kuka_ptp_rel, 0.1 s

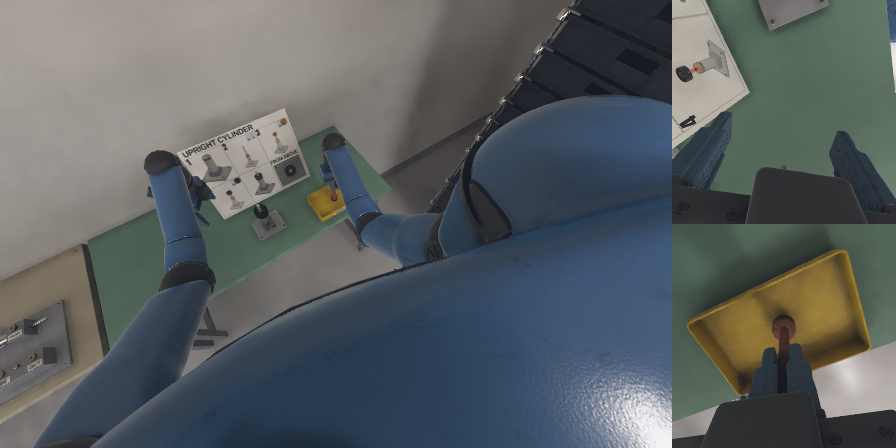R joints 11 23 73 0 -96 0, 569 -309 963, 0 0 -100, -19 -98 0, 11. L joints -7 38 65 0 -103 -111, 646 143 1057, 0 0 -100, -88 48 0, 94. Torso joints 845. Base. Camera 85 -32 1750, 38 -22 -90, -51 -86 0

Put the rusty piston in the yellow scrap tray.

R: PTP_REL {A1 -0.01, A2 -0.03, A3 -0.04, A4 0.01, A5 0.05, A6 0.01}
R: GRIP(50.3)
L: PTP_REL {A1 -0.01, A2 0.05, A3 -0.10, A4 -0.01, A5 0.04, A6 0.01}
